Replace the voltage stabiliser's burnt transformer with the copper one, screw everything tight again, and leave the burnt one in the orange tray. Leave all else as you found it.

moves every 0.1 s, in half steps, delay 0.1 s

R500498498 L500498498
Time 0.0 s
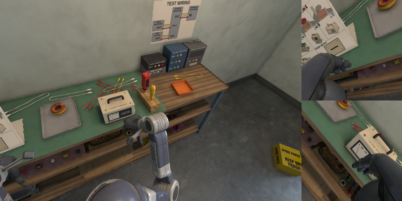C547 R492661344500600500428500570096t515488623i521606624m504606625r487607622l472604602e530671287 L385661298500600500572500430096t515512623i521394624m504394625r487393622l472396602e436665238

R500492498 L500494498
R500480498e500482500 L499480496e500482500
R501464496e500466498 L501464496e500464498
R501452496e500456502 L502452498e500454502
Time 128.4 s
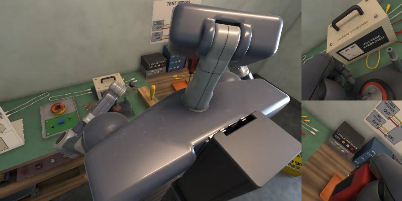C547 R571616437500600500451500587036t516513624i520564627m503564626r487557622l472556609e636616387 L457673404500600500564500423011t515471624i515435625m506456574r490460566l479461559e430647322

L511506485500472500500t499504501m500500501r500500501l500500501
L507512486500478500500l500500501
L502522491500488500500r500500501
L499528496
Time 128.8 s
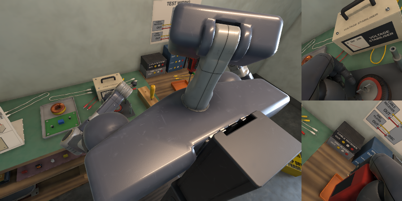C547 R571616437500600500451500587036t516513624i520564627m503564626r487557622l472556609e636616387 L459675402500600500578500437011t515472624i516435625m506456575r490460566l479461560e434649326

L500518498
hold
hold
hold
Lt500494500i500504500
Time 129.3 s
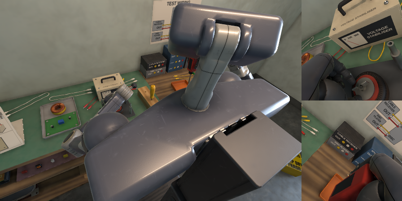C547 R571616437500600500451500587036t516513624i520564627m503564626r487557622l472556609e636616387 L460679402500600500578500437012t515472624i515435625m506456575r490460566l479461560e435651325

hold
Lt500494500i500505500
Lt500495500i500505500
Lt500496500i500505500
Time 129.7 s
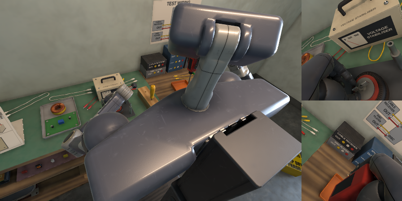C547 R571616437500600500451500587036t516513624i520564627m503564626r487557622l472556609e636616387 L459679402500600500578500437003t515466624i516440626m506456575r490460566l479461560e435651325

Lt500495500i500505500
Rt501536490r499500501 Lt500495500i501505500
Lt500495500i501506500
Lt500499499i500503499
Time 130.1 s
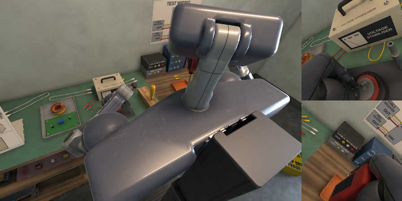C547 R571616437500600500451500587036t515513624i520564627m503564626r486557622l472556609e636616387 L459678402500600500578500437000t515461625i516445626m506456575r490460566l479461560e435651325

Rt499536491m501487495r501498499 Lt501494497i501506497m500500499r500500499l500500499
Lt502489496i502510496m500500497r500500497l501500497
Lt501487495i502512495
Rt504536491m501486494r500501500 Lt501488496m500500497r500500497l501499497
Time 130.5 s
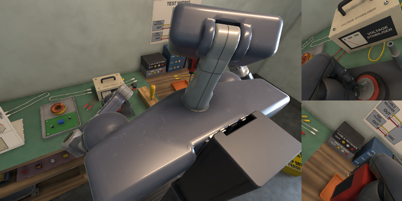C547 R571616437500600500451500587036t512513624i520564627m503564627r487556622l472556609e636616387 L459679402500600500578500437000t515460624i517446625m506456572r490460564l479461557e435651325

Lm500500497r500500497l501499497
Lm500500497r500500497
Rt505536491 Lm500500497r500500497l500500498
hold
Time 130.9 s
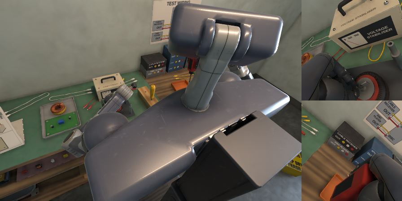C547 R571616437500600500451500587036t513513624i520564627m503564627r487557622l472556609e636616387 L459679402500600500578500437000t515460624i516447625m506456569r490460560l479460554e435651325

Lm500500497r500499497l500500498
hold
Rt505536491 L499496496m500500497l500499498
L497492496m500500497r499499498
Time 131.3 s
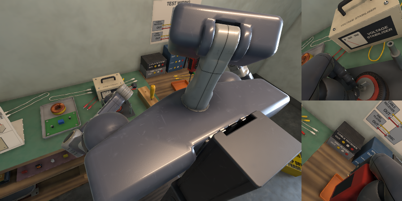C547 R571616437500600500451500587036t514513624i520564627m503564627r487557622l472556609e636616387 L459678402500600500578500437000t515460624i516447625m507456566r491459558l479460552e435651325

L498490498
L500488498
Lm500499499r500498499l500499499
Rt505536490 L499496496
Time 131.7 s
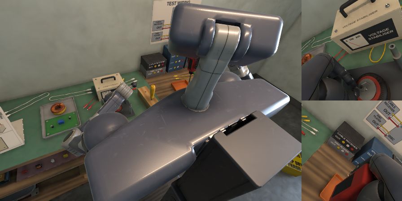C547 R571616437500600500451500587036t514513624i520564627m503564627r487557622l472556609e636616387 L459676402500600500578500437000t515460624i516447625m507456563r490458556l478459551e434650326

hold
L500498498
hold
L500480498
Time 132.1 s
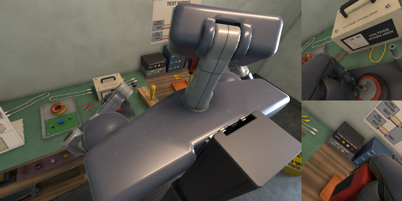C547 R571616437500600500451500587036t515513624i520564627m503564627r487557622l472556609e636616387 L459676402500600500578500437000t515460624i516447625m507455563r490457556l478458550e434650326

L500444498e489474527
L489420488e481464526
Rt505536491r499501501 L472418473500500502500e475470507
L452438453502500502500e470484471
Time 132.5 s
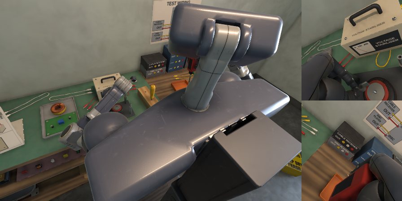C547 R572617438500600500451500587036t516513624i520564627m503564627r487557622l472556609e636616387 L457662399499600500578501437000t515460624i516447625m507455563r490457556l478458550e431644329

Rt501536490r501498499 L432470434e467504429
L421492424502500502500e474518401
L419500422504500501500e486520389
Rt504536491r499501500 L422504426504500501500e497520384
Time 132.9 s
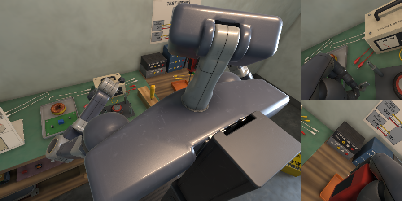C547 R571616437500600500451500587036t515513624i520564627m503564627r487556622l472556609e636616387 L443658387499600503578503437000t515460624i516447625m507455563r490457556l478458550e426646316

L424514428502500502500e511522382
L439540443502500502500e531530392
Rt500536490r501498500 L465576466e550538412
L485596485e556538436
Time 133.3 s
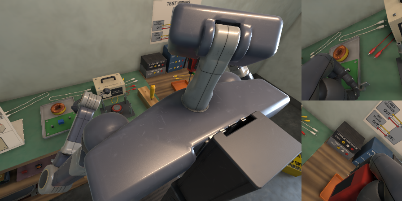C547 R571616437500600500451500587036t515513624i520564627m503563627r486557622l472556609e636616387 L428667373498600505578505437000t515460624i516447625m507455563r490457556l478458550e432654286

L495600495e552530453
Rt504536491r499501500 L500588498e540520465
L502568498e528512476
L501548496
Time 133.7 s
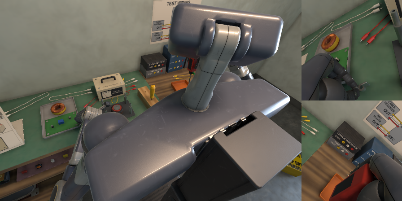C547 R571616437500600500451500587036t515513624i520564627m503564627r486557622l472556609e636616387 L427685373498600505578505437000t515460624i516447625m507455563r490457556l478458550e439658279

Rt501536490r501498499 L499534496
L500522498
hold
Rt504536491r500501501
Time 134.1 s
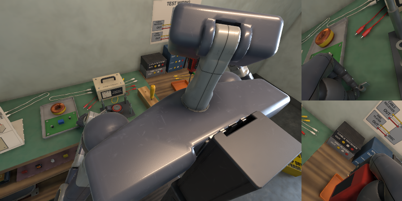C547 R571616437500600500451500587036t514513624i520564627m503564627r487556622l472556609e636616387 L427692373498600505578505437000t515460624i516447625m507455563r490457556l478458550e443659276

Lt503488496
hold
Lt501494498i501506498
Lt499500500i500501500
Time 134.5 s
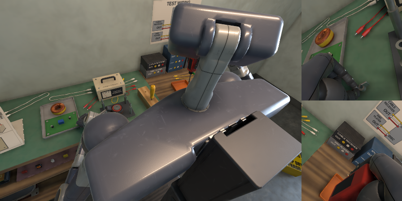C547 R571616437500600500451500587036t515513624i520564627m503563627r487557623l472556609e636616387 L427692373498600505578505437000t515460624i516447625m507455563r490457556l478458550e443659276

Lt500502500i500499500
Lt500503500i500498500
Lt500503500i499496500
Lt500508500i499491500m500500502r500501502l500501501
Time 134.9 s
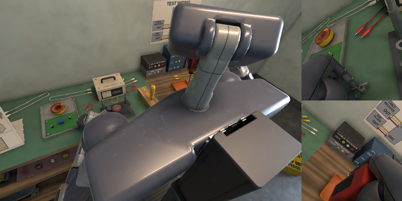C547 R571616437500600500451500587036t515513624i520564627m503563627r487557623l472556609e636616387 L427692373498600505578505437000t515463624i516444625m507455563r490457556l478458550e442659276

Lt500509500i499491500m500500504r500503503l501502505
Li499493500m500500505r500502506l500501504
Lm500501508r500501504l501502504
Ll500501504
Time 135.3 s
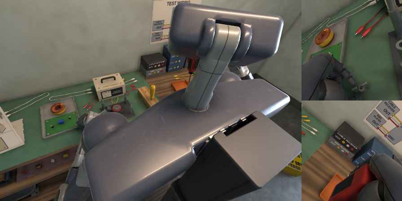C547 R571616437500600500451500587036t515513624i520564627m503563627r487557623l472556609e636616387 L427692373498600505578505437011t515471624i515435625m507455567r490460560l478460555e442659276

Lm500501504r500500502l501501504
Lm499500502r500500502
Lm499500502r500500502
Lr500500502l500500501
Lm500500501r500500502
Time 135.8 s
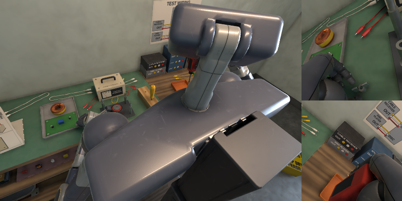C547 R571616437500600500451500587036t515513624i520564627m503563627r487557623l472556609e636616387 L427692373498600505578505437012t515472624i515434626m506456574r490460564l479461559e442659276

L500490498r500500502
L500470498
L500460498
L500462498
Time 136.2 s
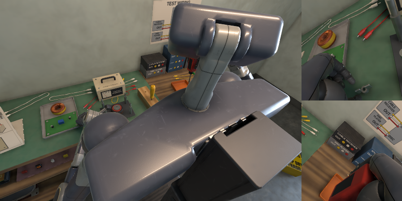C547 R571616437500600500451500587036t515513624i520564627m503563627r487557623l472556609e636616387 L427688373498600505578505437012t515472624i515434626m506457574r490460566l479461559e442659277

L500474498
hold
hold
hold
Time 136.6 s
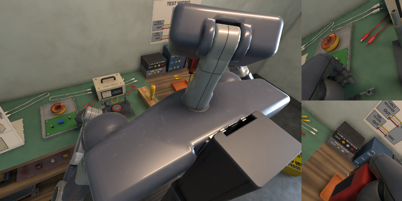C547 R571616437500600500451500587036t515513624i520564627m503563627r487557623l472556609e636616387 L427683373498600505578505437012t515472624i515434626m506457574r490460566l479461559e440658279

Lt500501500i500498500
Lt500510502i499488502
Lt500524502i499474501
Lt500533500i500467499
Rt504536491r500499499 Lt501530497i501473496
hold
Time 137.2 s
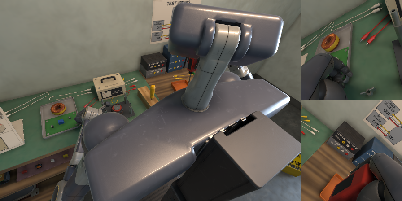C547 R571616437500600500451500587036t515513624i520564627m503563627r487557623l472556609e636616387 L427683373498600505578505437055t515500626i514403626m506456574r490460566l479461559e440658279

hold
hold
Lt500501500
hold
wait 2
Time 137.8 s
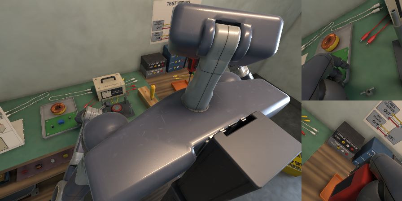C547 R571616437500600500451500587036t516513624i520564627m503563626r487556622l472556609e636616387 L427683373498600505578505437072t515512623i515394624m506456574r490460566l479461559e440658279

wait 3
L500464498t500490502i500514502
L500428498t500486501i500518498e467484527
L502408498t500486501i500515496e451474539
L504402501i500512485e445466550
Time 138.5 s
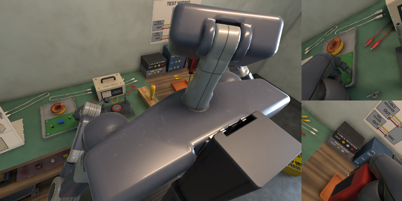C547 R571616437500600500451500587036t516513624i520564627m503563626r487556622l472556609e636616387 L427671373498600505578505438051t515500626i515412622m506456574r490460566l479461560e434655284

L522412516500508500500i500505493e446460566
L544430536498518498500t500500497i500504492
L564460552496526499500t500495493i500502496
L576486562496530499500t500490485i500502496
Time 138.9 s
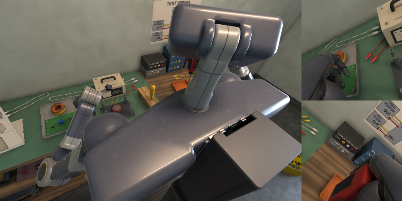C547 R571616437500600500451500587036t516513624i520564627m503563626r487556622l472556609e636616387 L436656380499600503570503429041t516494623i515420611m506456574r490460566l479461560e424647300

L579500566498532498500t500489493i500503500e493478579
L579502566498532498500t500486500i502512497m500500497r500500498l500499498e497478574
L574514563498532500500t499502500i500499500m501500500r500500501l501500500e507486566
L566532556498530500500t500501496i500498500m500500501r500500501e516500548
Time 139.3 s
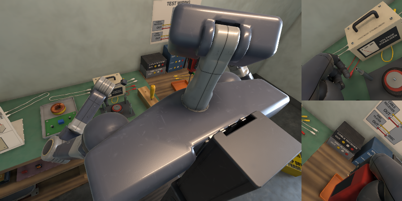C547 R571616437500600500451500587036t516513624i520564627m503563626r487556622l472556609e636616387 L453657395499600500550501414024t516481616i516427609m506456573r490460565l479461559e424643317

L542558534500518498500t500505492i499493501l500500501e520518510
L517578513e522534477
L502574500e518534466
Rt502536490r499501500 L499556496
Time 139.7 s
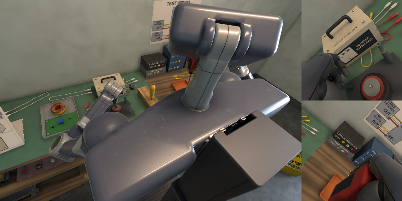C547 R571616437500600500451500587036t516513624i520564627m503563626r487556622l472556609e636616387 L459671400500600500543500410032t516486609i516421610m506456575r490460566l478461560e428648316

L497528496
Rt498536490r501498500 L499508496
hold
hold
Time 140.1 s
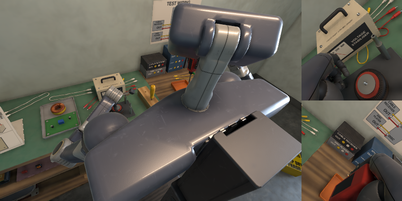C547 R571616437500600500451500587036t514513624i520564627m503564627r487556622l472556609e636616387 L459675400500600500543500410032t516486608i515421610m506456575r490460566l478461560e429650314

Rt504536491r500501500 L503522514
L507544527
L506546519
L501536506
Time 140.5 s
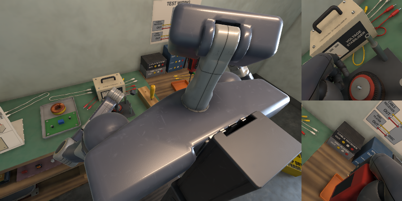C547 R571617438500600500451500587036t514513624i520564627m503564627r487557622l472556609e636616387 L461682404500600500543500410032t516486608i515421610m506456575r490460566l478461560e432652315

L500520498
Rt505536491 L499506496
hold
hold
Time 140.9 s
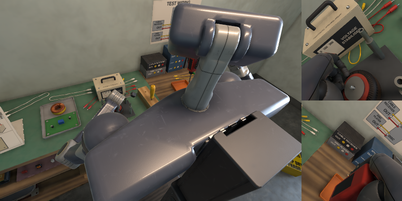C547 R571616437500600500451500587036t515513624i520564627m503564627r487556622l472556609e636616387 L461685404500600500544500410032t516486608i515421610m506456575r490460566l478461560e433653314

L500500498t501496498i501504498
L500502498t501495498
Li500504498
Lt500495499i500505499
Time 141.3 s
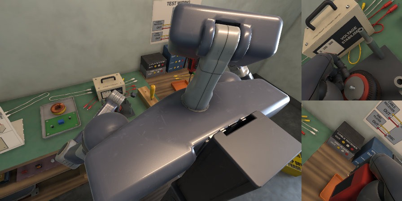C547 R571616437500600500451500587036t515513624i520564627m503564627r487556622l472556609e636616387 L461686404500600500544500410027t517482607i516424608m506456575r490460566l478461560e433654314

L499500496i500505500
Lt500498500i501505500
Lt500499500i500501500
Lt500495499i501506498m500500497r500500498l501500498
L500500498t501489497i502510496r500500497
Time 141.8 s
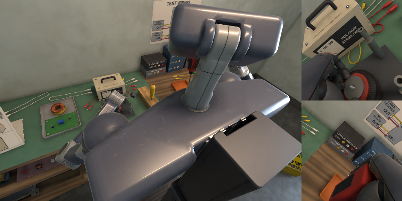C547 R571616437500600500451500587036t515513624i520564627m503564627r487556622l472556609e636616387 L461686404500600500544500410024t517481607i517428608m506456575r490460566l478461560e433654314

Lt501488496i502512495m500500497l501500497
Lt501487496i502514495m500500497r500500497
Lt501486496m500500497r500500497l501500497
Lm500500497r500500497
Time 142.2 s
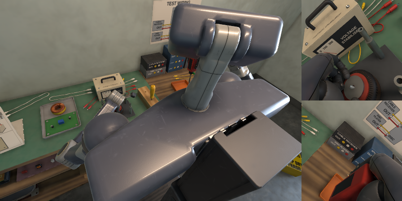C547 R571616437500600500451500587036t515513624i520564627m503564627r487556622l472556609e636616387 L461686404500600500544500410023t517480607i517428608m506456570r490460562l479461556e433654314

Lm500500497r500500497l500500498
Lm500500497r500500497l500500498
Rt505536491r499501500
L500498498m500500497r500499498l500499498
